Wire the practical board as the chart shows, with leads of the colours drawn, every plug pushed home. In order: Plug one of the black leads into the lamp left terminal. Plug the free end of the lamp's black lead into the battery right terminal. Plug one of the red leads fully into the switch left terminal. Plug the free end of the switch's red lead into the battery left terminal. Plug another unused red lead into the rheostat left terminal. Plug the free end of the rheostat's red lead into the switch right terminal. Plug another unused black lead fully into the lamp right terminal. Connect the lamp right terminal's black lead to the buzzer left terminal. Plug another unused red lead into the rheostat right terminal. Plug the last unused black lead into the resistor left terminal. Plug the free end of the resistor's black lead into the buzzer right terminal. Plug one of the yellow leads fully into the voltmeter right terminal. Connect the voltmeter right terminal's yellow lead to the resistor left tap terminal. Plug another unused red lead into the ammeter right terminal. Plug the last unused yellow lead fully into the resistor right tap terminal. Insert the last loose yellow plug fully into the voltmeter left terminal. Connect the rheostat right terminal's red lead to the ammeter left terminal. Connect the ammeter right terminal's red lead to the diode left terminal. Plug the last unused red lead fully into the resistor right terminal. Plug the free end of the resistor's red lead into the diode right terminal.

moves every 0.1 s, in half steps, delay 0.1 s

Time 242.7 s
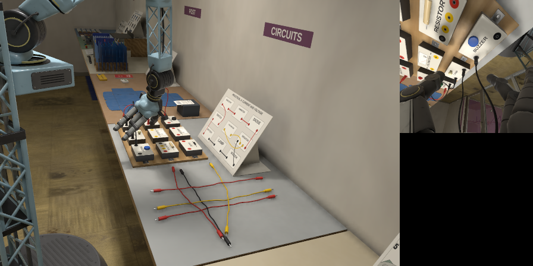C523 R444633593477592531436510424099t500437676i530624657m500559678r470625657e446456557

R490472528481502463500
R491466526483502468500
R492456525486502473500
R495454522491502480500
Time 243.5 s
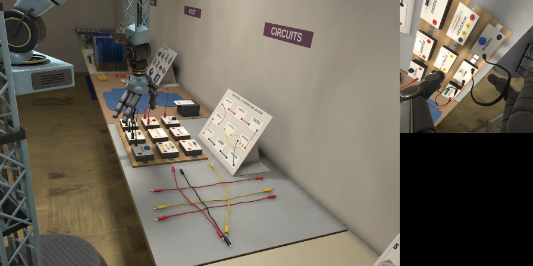C523 R442617601506598517438517423100t500437676i530625657m500560678r470625657e427438561

R501476506
R503480503
R499480504
R498480506
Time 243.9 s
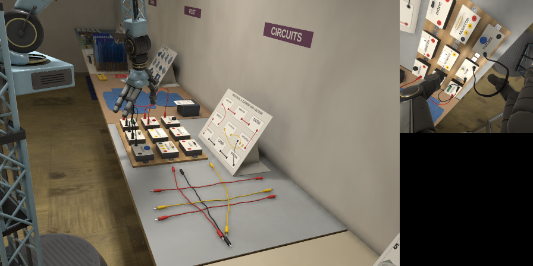C523 R442612603506598517438517423100t500437676i530625657m500560678r470625657e414432573

R497482503
R502480501
R499480504
R498478506e472486503
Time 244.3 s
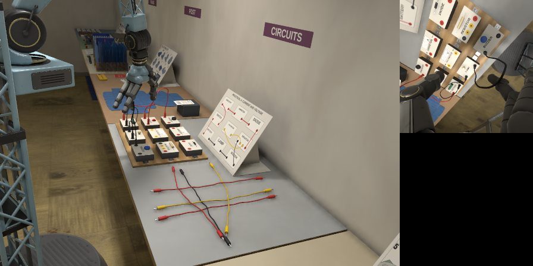C523 R442608603506598517438517423100t500437676i530625657m500560678r470625657e406430578

R499464507e457478498
R501446508e437468497
R497448510e439472499
R496464507e456482500
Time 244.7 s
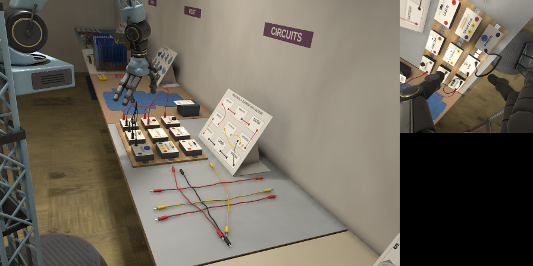C523 R441598605506598517438517423100t500437676i530625657m500560678r470625657e396424577

R502484501e476492504
R503494500
hold
hold
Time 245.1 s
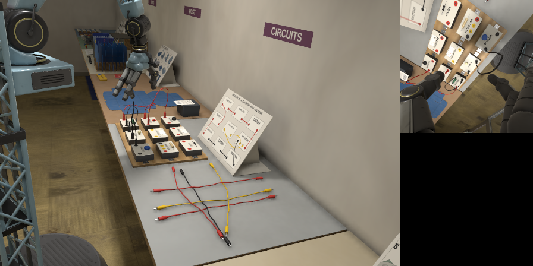C523 R441596605506598517438517423100t500437676i530625657m500560678r470625657e392423578

hold
R504504495500492500500t500502500m500499500
R506506489502484501500t500506500m500495500
R511512480505474504500t500509500m500492500e539508478
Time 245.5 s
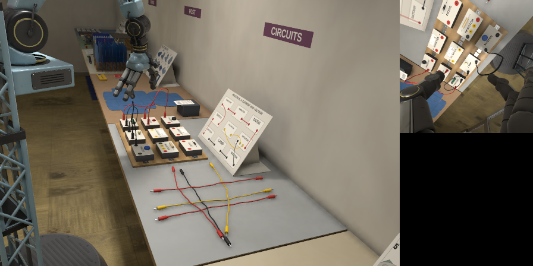C523 R442597604505598517442517420097t500439676i530625657m500559678r470625657e394423577

R513516472508464506500t500511500m500489500e551512472
R517518467511456506500m500489498e558516470
R518518466511454506500t500506500m500489493
R518518466512454505500t500506497m500489488
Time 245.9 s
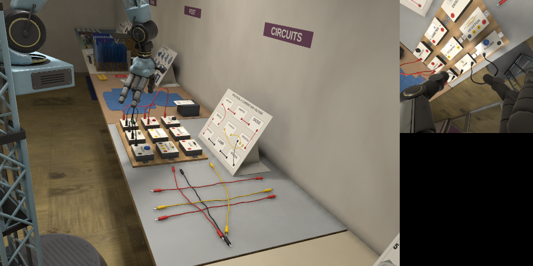C523 R445600598495597523468520407073t500449676i530625657m500545675r470625657e406427571

R518520463515452504500t500508492m500489485
R520522460516448503500t500510487m500490489
R520524457517446504500t500510484m500490494
R520524457519444502500t500510488m500490498
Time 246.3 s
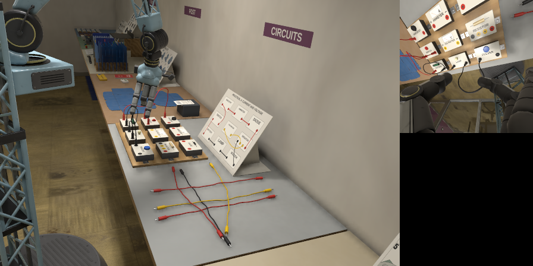C523 R449605590483594529503530405048t500461665i530625657m500531661r470625657e419432562

R520524457522444502500t500507493m500490499
R523524457523446501500t500505498m500495500
R523526457523446498500t500504500m500495500
R522526458523446498500t500504501
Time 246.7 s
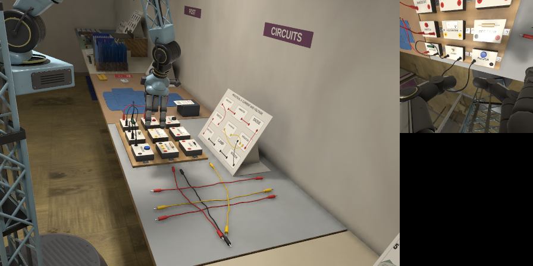C523 R453610581470589534541544420031t500469657i530625657m500523660r470625657e433440551

R520526457524448499500t500504501m500498500
R521526455525448498500t500506501
R521524455525448495500t500506500
R520524457525448495500t500505500
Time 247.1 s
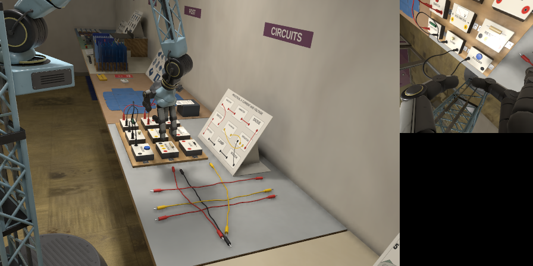C523 R457615571459584535568554450024t500474658i530625657m500521660r470625657e443450541

R520526460527450496500t500501499i500499501m500496498r500499501
R522526458528450494500t500499500i500501500m500499500r500499500
R521526455526450493500t500500499m500499500
R520524457526450493500t500501501m500502501r500501499
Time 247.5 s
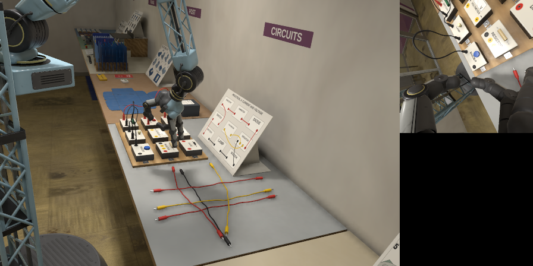C523 R461620562449579534582556490021t500475657i530626656m500519660r470623658e451460531

R520526460526450493500t500502500
R522526458525450495500
R520526457525452495500t500501500
R519524458525452495500
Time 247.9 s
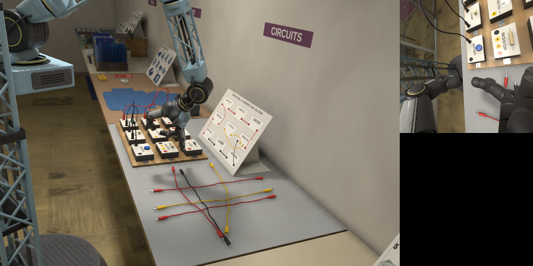C523 R466626553441576529580551531021t500477658i530624658m500520660r470625656e457470523

R520524457525452495500
R520524460527450496500
R520526460525450498500
R520526460525452498500
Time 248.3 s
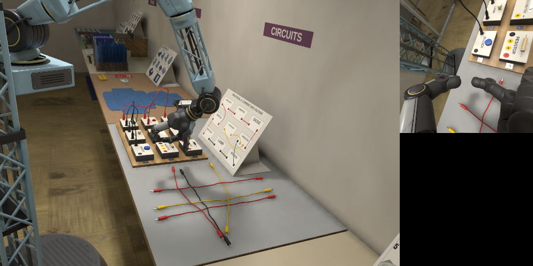C523 R470631544434573520563539567020t500477658i530624658m500520660r470625656e461480517

R520526460524452499500
R519524458524452499500
R519524461524452502500
R519524461524452502500
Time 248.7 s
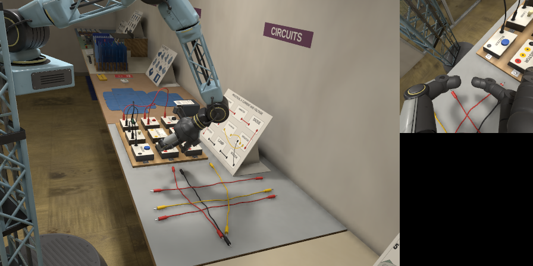C523 R474636535429570510535523591020t500477658i530624658m500520660r470625656e465489513

R519526461525454505500
R519526461523454506500
R519526461525454508500e513552487
R519526461524454509500e512552489
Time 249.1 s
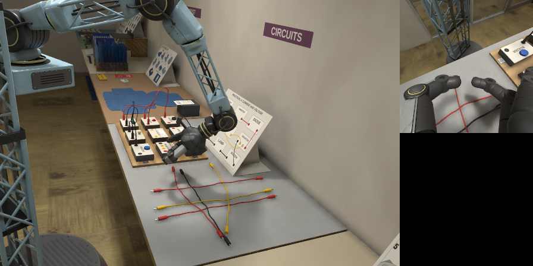C523 R478641526425566497502506600020t500477658i530624658m500521660r470625656e468500510

R516528462524456509500
R515534466521460509500
R512544473516468508500
R508552481512478507500
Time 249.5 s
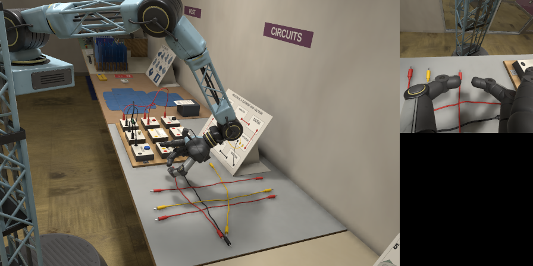C523 R481648519423562486474489596020t500477658i530624658m500521660r470625656e470512509

R505556488506488505500
R501548496502494501500
R500534500
R500518500
